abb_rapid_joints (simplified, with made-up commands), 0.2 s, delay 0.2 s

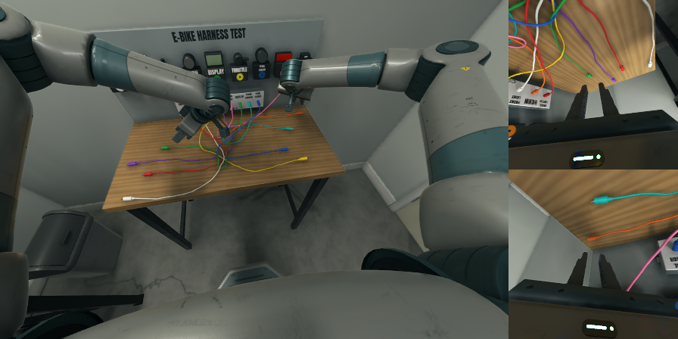R joints 97 37 -108 93 -131 81 -78, 794 -335 121, 56 -42 -71, 60 80 0, 28. L joints 107 14 -117 106 77 -103 151, 628 172 136, 34 62 -71, -88 47 -1, 28. Torso joints 690. Base. Camera 129 -14 555, 58 -10 -81, -17 -99 0
T_ROB_R: MoveAbsJ [96.8,37.1,-107.9,93.5,-130.9,81.4,-78.4], v10, fine, tool0;
T_ROB_R: g_MoveTo 28.4;
T_ROB_L: MoveAbsJ [106.9,13.9,-117.3,105.6,77.4,-102.7,150.6], v10, fine, tool0;
T_ROB_L: g_MoveTo 27.8;
Set_torso [689.5];
Set_base [0.0,0.0,0.0];

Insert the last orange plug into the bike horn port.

T_ROB_R: MoveAbsJ [92.1,31.1,-108.0,79.6,-130.3,82.0,-74.5], v300, fine, tool0;
T_ROB_L: MoveAbsJ [103.4,22.7,-121.1,109.2,80.1,-104.6,163.1], v300, fine, tool0;
Set_base [0.1,0.0,0.0];
